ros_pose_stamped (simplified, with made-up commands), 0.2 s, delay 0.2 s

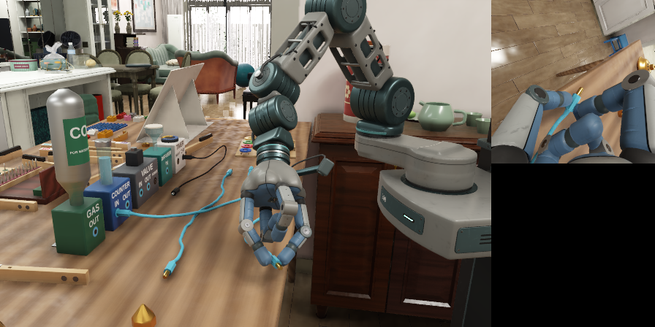R 482 231 45, 13 70 -70, 98 1 19, 9, tips 0 -15 156, 21 0 125, 0 13 159, 23 0 99. Base. Camera 616 820 380, -14 -95 -29, -99 15 0
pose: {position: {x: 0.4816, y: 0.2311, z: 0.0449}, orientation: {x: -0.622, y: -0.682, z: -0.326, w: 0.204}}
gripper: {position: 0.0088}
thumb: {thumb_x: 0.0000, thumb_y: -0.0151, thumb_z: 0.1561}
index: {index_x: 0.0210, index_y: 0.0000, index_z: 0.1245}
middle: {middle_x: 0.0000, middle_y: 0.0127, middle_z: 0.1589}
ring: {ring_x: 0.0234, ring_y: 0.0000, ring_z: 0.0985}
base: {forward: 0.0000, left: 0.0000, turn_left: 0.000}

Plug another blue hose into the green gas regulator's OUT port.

pose: {position: {x: 0.4895, y: 0.2280, z: 0.0504}, orientation: {x: -0.644, y: -0.657, z: -0.334, w: 0.204}}
gripper: {position: 0.0000}
thumb: {thumb_x: 0.0000, thumb_y: -0.0075, thumb_z: 0.1552}
index: {index_x: 0.0212, index_y: 0.0000, index_z: 0.1248}
middle: {middle_x: 0.0000, middle_y: 0.0055, middle_z: 0.1548}
ring: {ring_x: 0.0237, ring_y: 0.0000, ring_z: 0.0979}
base: {forward: 0.0002, left: 0.0000, turn_left: -0.001}
